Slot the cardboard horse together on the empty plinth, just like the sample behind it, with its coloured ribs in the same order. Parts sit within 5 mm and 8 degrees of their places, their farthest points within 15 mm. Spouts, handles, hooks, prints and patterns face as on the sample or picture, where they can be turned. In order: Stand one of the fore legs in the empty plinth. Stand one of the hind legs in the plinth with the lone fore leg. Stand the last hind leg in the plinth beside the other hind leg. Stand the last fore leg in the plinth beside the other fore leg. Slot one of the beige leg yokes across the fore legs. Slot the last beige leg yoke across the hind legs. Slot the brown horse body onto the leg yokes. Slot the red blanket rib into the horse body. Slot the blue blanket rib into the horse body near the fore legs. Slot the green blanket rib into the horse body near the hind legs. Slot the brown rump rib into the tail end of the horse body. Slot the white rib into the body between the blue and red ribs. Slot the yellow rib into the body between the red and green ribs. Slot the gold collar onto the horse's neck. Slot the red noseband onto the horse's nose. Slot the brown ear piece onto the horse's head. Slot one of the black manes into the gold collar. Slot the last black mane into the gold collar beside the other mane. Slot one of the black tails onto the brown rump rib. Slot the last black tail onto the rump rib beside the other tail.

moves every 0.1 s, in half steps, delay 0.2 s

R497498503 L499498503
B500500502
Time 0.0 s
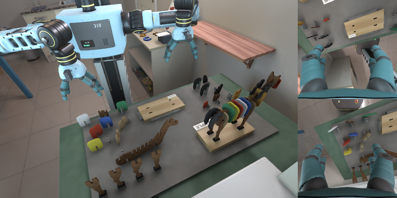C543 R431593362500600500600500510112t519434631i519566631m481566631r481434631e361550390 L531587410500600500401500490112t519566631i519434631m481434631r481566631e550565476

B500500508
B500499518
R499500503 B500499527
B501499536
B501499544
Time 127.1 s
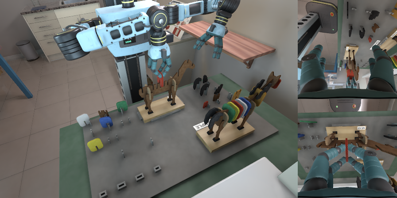C543 R507596392503600500592498538000t518491630i519506631m481506630r481492630e431553380 L570598439464591478553500415112t519566631i519434631m481434631r481566631e588564526

R498518501
R498516501
R499516503
R499516503
R499518503
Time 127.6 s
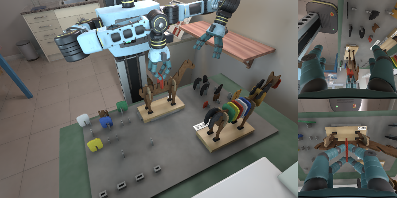C543 R507599392503600500592498538000t518491630i519506631m481506630r481492630e431554379 L570598439464591478553500415112t519566631i519434631m481434631r481566631e588564526

R499518503
R499518503
R498518501
R498518501
R499518503
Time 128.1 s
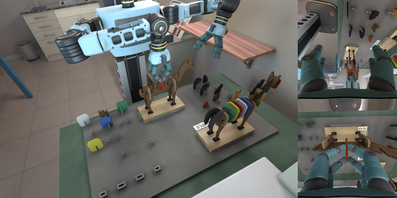C543 R507601392503600500592498538000t518491630i519506631m481506630r481492630e431556379 L570598439464591478553500415112t519566631i519434631m481434631r481566631e588564526

R499518503
R499518503
R499518503
R499518503
R499514503
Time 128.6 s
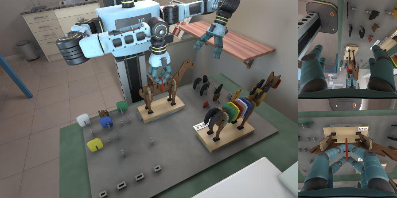C543 R507604392503600500592498538000t518491630i519506631m481506630r481492630e431557379 L570598439464591478553500415112t519566631i519434631m481434631r481566631e588564526

hold
hold
hold
R499504503t499527483i501459464m501460463r501541463
hold
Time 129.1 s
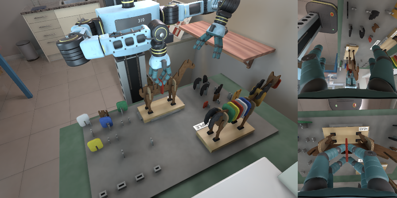C543 R507606392503600500592498538000t518491630i519506631m481506630r481492630e431558379 L570598439464591478553500415112t519566631i519434631m481434631r481566631e588565526

hold
R498500501
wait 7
Rt500521488i501466475m501467474r501534474
Rt500508497i500487494m500487494r500513494
R499504503t500499500i500501500m500501500r500499500
Rt500497500i500503500m500503500r500497500
Rt500495500i500505500m500505500r500495500
Rt500493500i500510500m500509500r500494500
